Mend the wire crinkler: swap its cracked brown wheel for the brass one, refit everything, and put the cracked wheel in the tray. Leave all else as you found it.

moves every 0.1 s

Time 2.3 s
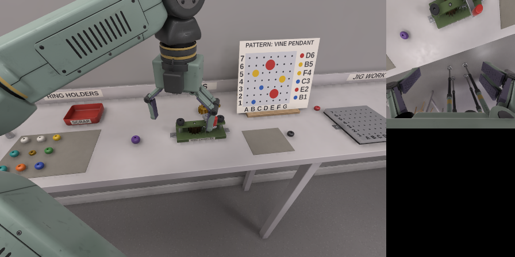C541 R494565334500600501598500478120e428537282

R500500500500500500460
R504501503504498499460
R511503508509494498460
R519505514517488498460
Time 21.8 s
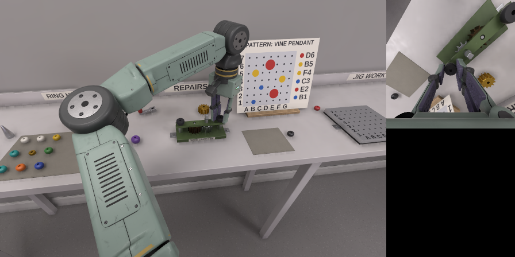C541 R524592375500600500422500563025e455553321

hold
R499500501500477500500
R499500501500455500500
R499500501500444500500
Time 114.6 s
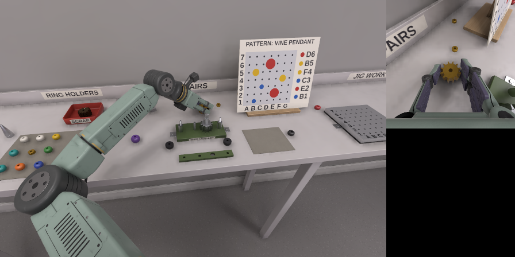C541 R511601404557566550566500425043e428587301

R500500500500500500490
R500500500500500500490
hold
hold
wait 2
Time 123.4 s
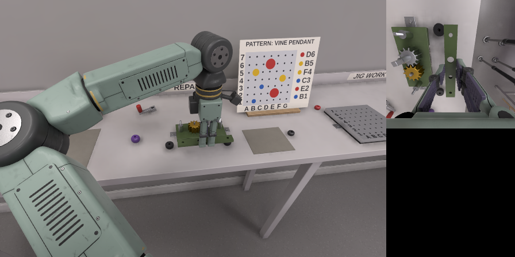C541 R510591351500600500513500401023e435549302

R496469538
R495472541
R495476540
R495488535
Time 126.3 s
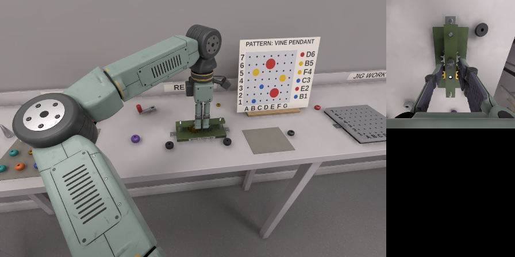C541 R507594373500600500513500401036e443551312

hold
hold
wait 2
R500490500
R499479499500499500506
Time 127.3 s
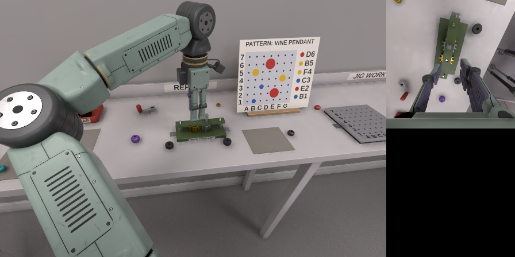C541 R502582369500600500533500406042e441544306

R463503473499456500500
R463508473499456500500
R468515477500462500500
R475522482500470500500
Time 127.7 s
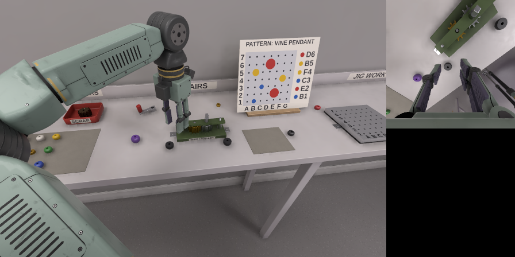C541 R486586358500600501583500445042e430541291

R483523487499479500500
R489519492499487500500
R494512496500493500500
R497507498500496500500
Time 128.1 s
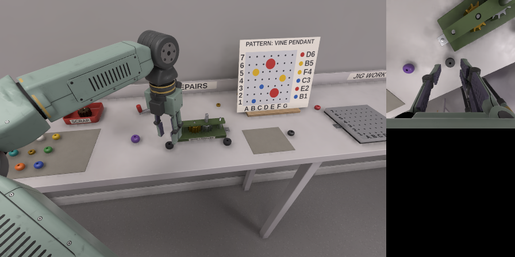C541 R482593354500600500592500461042e426543284

R499503499
hold
R500500500
hold
R500501500
R500510500
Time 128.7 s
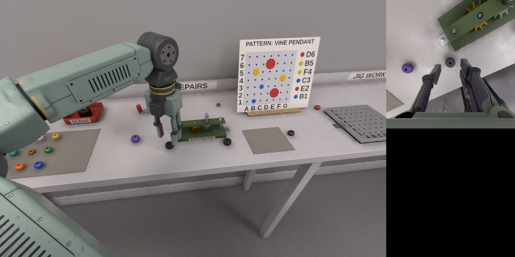C541 R482594354500600500592500461042e426543284

R500520501
R500522501
R500518500
R500511500
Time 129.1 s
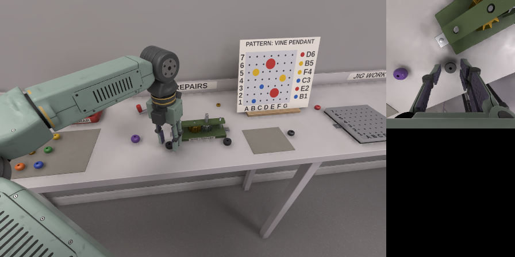C541 R482602355500600500592500461042e424546285

R500507499
hold
hold
hold
R500500501500500500460
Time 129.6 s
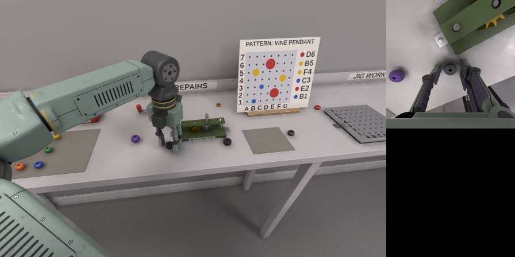C541 R482604354500600500592500461042e424547285

R500500501500500500460
R500500500500500500460
R500500500500500500461
hold
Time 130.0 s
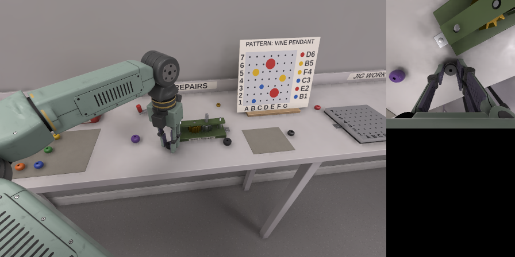C541 R482604355500600500592500461026e424547285

hold
hold
hold
hold
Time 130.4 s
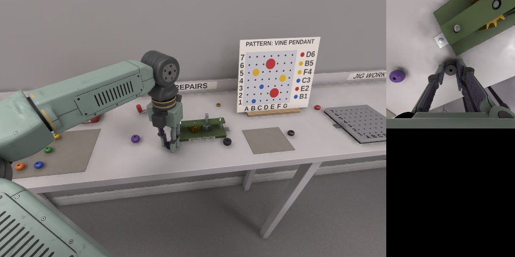C541 R482604355500600500592500461025e424547285

hold
hold
hold
R500490500e500498501
R500478500500497500500e502493501
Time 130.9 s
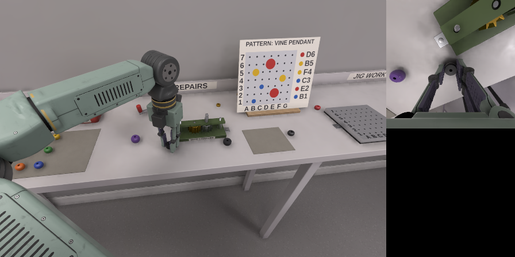C541 R482603355500600500592500461025e424547285

R501466503500488500500
R504462506500477500500e510485506
R505465510499464501500e512486510
R506472512499454501500e512490513
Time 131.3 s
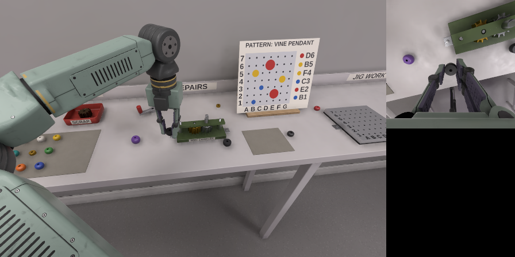C541 R483589357500600500600500492025e428542287

R506485513500451500500e511493512
R507494513501450500500e508499512
R507499513500450500500e508500512
R507500513500450500500e509497511
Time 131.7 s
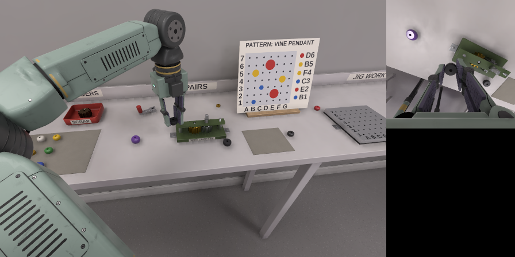C541 R486584362500600500580500560025e432540292

R507500513500450501500e508501513
R507500513500450501500e509497511
R506500513500452500500e507501511
R506501511501455500500e506502510
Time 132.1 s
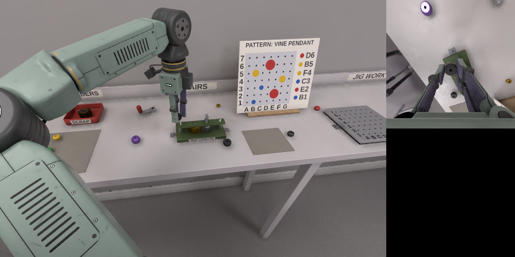C541 R488584367500600499530501595025e435540297

R505504509501464500500
R503506507500474500500
R501506504500486500500
R501506501
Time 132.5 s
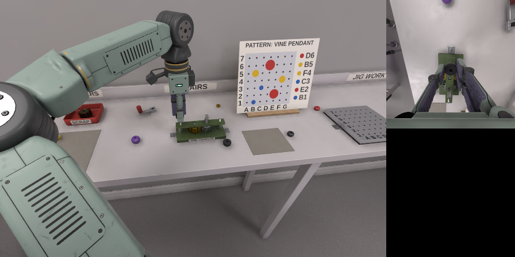C541 R490587371500600500482500598025e437540299

R501504500500499500500
hold
R500500500
hold
R500501500500499500500
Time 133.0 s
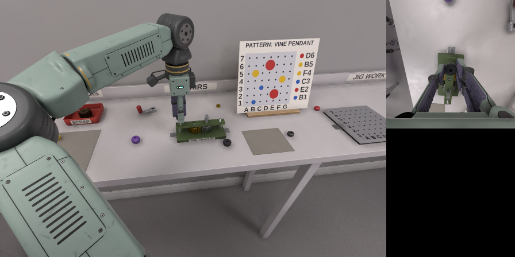C541 R490588371500600500481500598025e437540299

R500504500500493500500
R500508499500486500500
R500508499500483500500
R500507499500483500500
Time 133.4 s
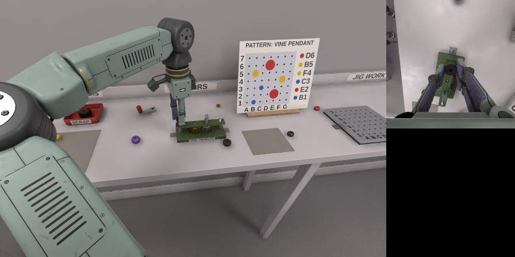C541 R490590371500600500466500594025e437539298

R500505500500486500500
R499503500500490500500
R500502500500493500500
R500502500500495500500
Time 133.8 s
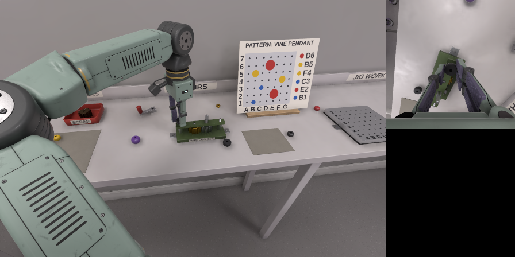C541 R490591371500600500452500588025e437538298

hold
hold
R500502500500522500500
R500502500500545500500
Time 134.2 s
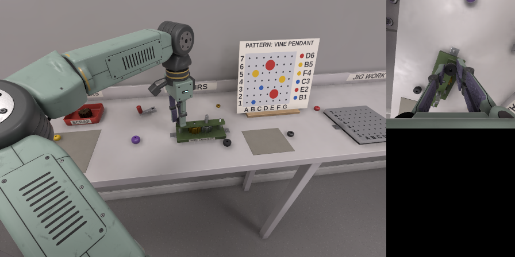C541 R490591371500600500459500591024e437539298

R500502500500556500500e494521507
R500502500500557500500
R500502500500556500500
R500502500500558500500
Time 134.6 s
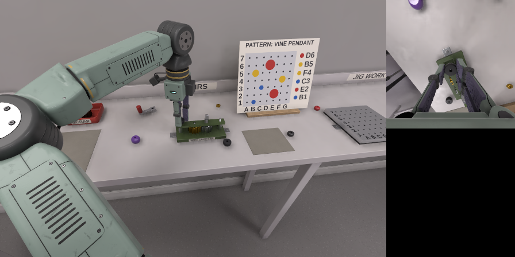C541 R490591371500600500537500593024e435546301

R500502500500556500500
R500502500500558500500
R500501500500557500500
R500501500500558500500e499504501
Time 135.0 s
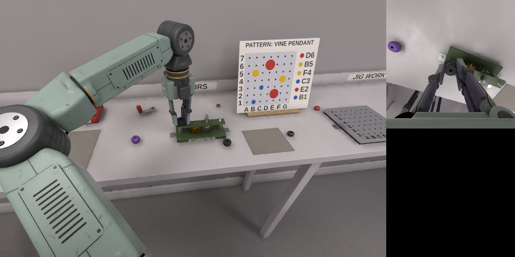C541 R490591371500600500593500538024e434552303

R500501500500557500500
R500501499500557500500e500498499
R500501499499556500500e500498499
R500501499499557500500
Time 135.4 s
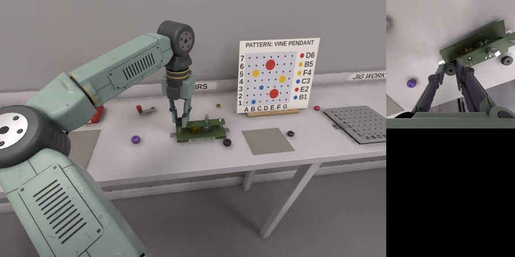C541 R490591371500600500591500459024e434551303

R500501499500556500500e499502500
R500501499500557500500e500498499
R500501499499556500500
R500501499499556500500e500498499
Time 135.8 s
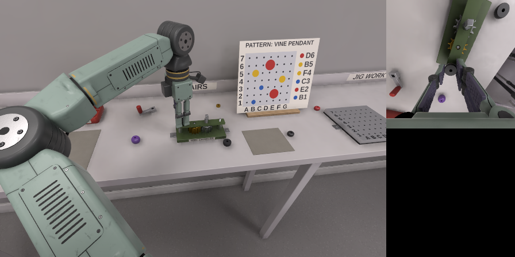C541 R490591371500600501543501410024e434552303

R500501499499557500500
R500501499500556500500e500504502
R500501499499556500500e500498499
R500501499499557500500
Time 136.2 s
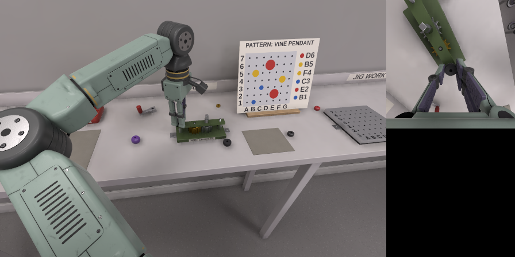C541 R491592371500600500455500411024e434552303

R499501499500557500500e500505502
R499501500500556500500e500498499
R499501500500557500500
R500501500500556500500e500505502
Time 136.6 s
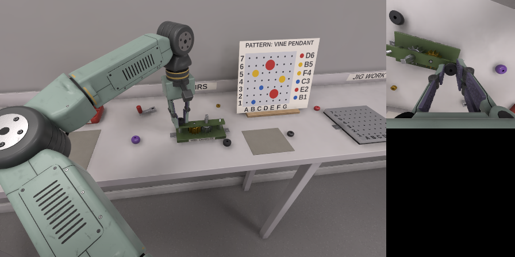C541 R490592371500600500404501472024e434552303

R500501500500556500500e500501500
R500501500500553500500e500496498
R499501500500534500500
R499501500500512500510
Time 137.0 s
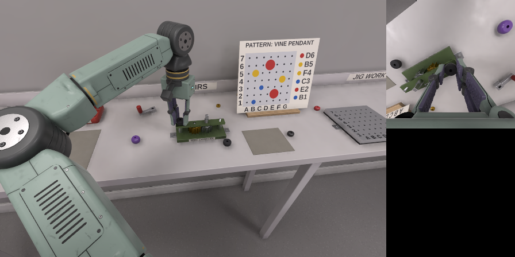C541 R490592371500600500408500539024e434552303

hold
R500501500
hold
hold
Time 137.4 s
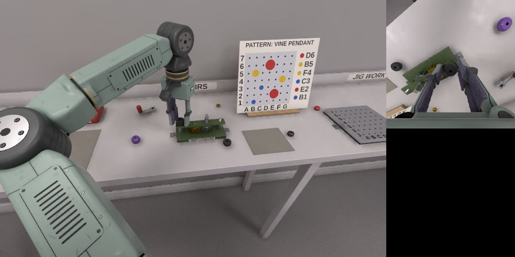C541 R490592371500600500409500540035e434552303

hold
R500500500500477500500
R500500500500454500500
R500500500500444500500
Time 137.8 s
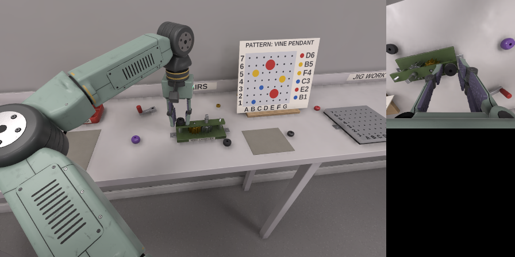C541 R490592371500600500400500510035e434550302

R500500500500444500500
R500500500500444500500
R500500500500443500500
R500499500500443500500e502492498
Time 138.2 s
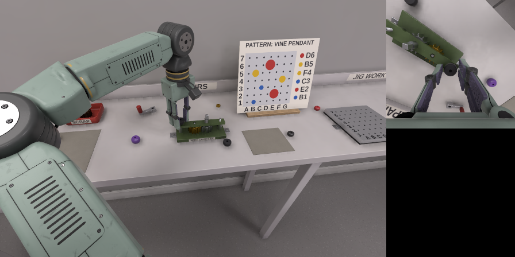C541 R490592371500600500432500427035e435544300

R500499500500443500500
R500500500500442500500e500499499
R500500500500442500500e500502501
R500501500500443500500e500500500
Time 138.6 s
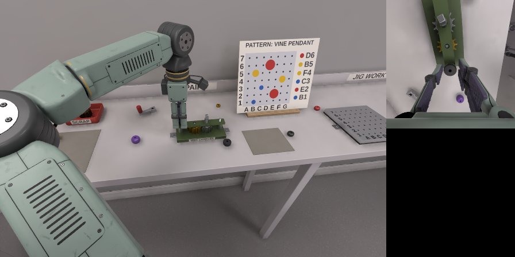C541 R490592371500600500509500400035e436543300

R500500501500443500500e500500500
R500500500500444500500e500501500
R500500500500443500500e499504501
R500500500500443500500
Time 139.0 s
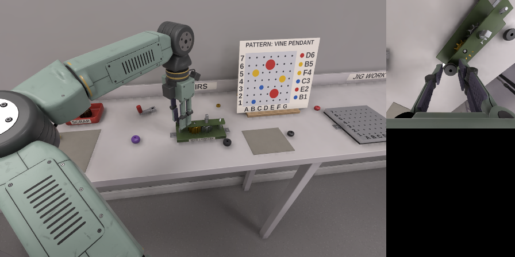C541 R490592371500600500573500431035e436543300

R500500500500444500500e499502501
R500500500500443500500
R500500500500443500500e500502501
R500499500500444501500e500502501
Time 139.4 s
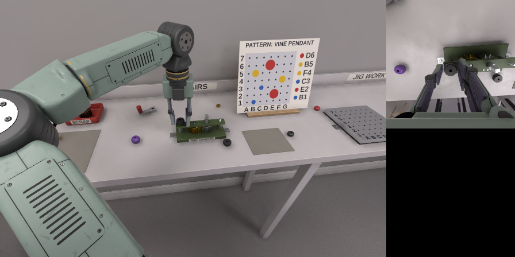C541 R490592371500600500599500516035e436543300

R500500500500442500500e500500500
R500500500500443500500e500500500
R500500499500443500500
R500500500500442500500e500502501
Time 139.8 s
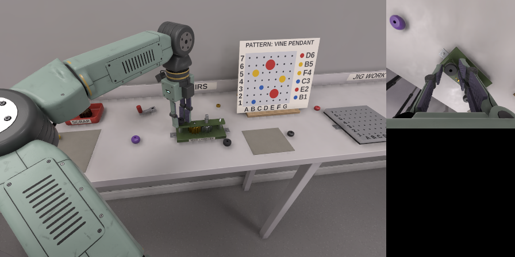C541 R490592371500600500556500583035e436542299

R500500500500442500500e500500500
R500501500500442500500e499503501
R500500500500447500500e500501501
R500500500500466500500
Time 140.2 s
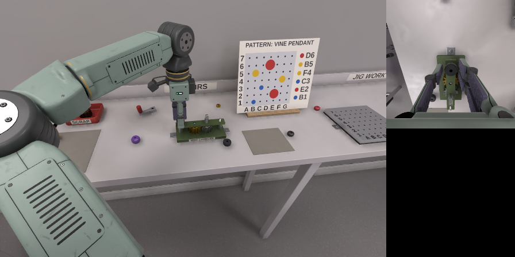C541 R490592371500600500481500598035e435543300

R500500500500487500500
hold
R500500500500500500465
hold
